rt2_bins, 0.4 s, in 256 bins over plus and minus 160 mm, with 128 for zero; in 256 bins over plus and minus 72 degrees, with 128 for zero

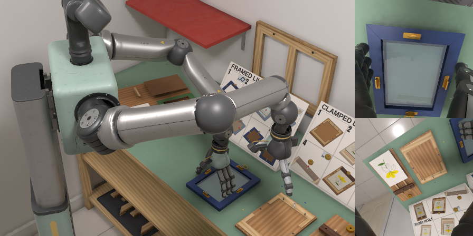R 581 -295 322, -1 1 -100, -2 100 1, 126, tips 0 -103 125, 23 101 129, 0 101 129, -23 101 129. L 479 -25 56, -13 -7 -99, -48 88 0, 126, tips 0 78 143, 23 -76 145, 0 -77 145, -23 -77 144. Base. Camera -1 -1373 1443, 20 77 -61, 97 -25 -1

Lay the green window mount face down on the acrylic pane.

0 128 128 128 128 128 128 0 128 128 128 128 128 128 128 128 128 128 128 128 133 132 147 134 116 125 0 128 128 128 128 127 127 128 126 127 128 128 128 128 128 128
